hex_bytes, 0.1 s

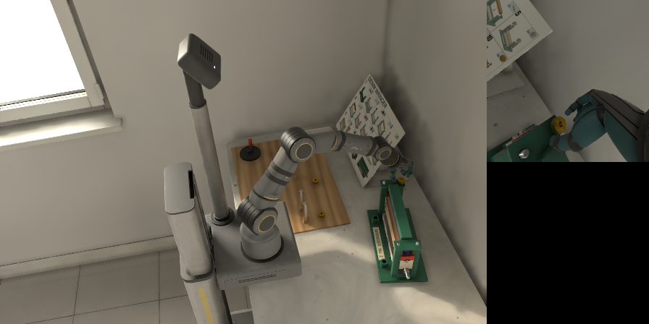R 413 1335 1305, 0 100 0, 95 0 31, 27, tips 12 12 104, 13 66 106, 5 37 62. Base. Camera 2283, -8 67 73, 99 12 0

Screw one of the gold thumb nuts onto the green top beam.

8067FD81C800800800B2D8088268017FF7D1805800800800800800800
